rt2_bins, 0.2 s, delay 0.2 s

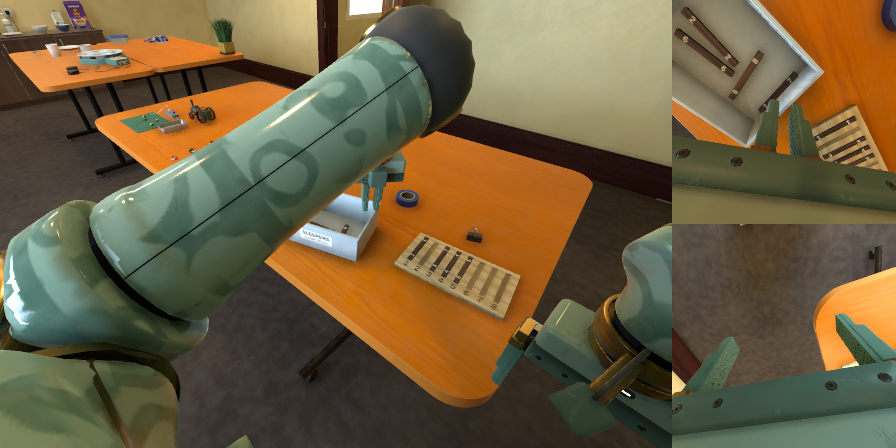R 438 -2 887, 0 -1 -100, 0 100 -1, 110. L 613 419 842, 5 7 -100, 80 -60 0, 13. Camera 197 64 1224, 52 58 -63, 75 -66 0

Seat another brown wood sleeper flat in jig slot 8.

0 128 128 128 128 128 128 0 120 142 126 131 125 99 225
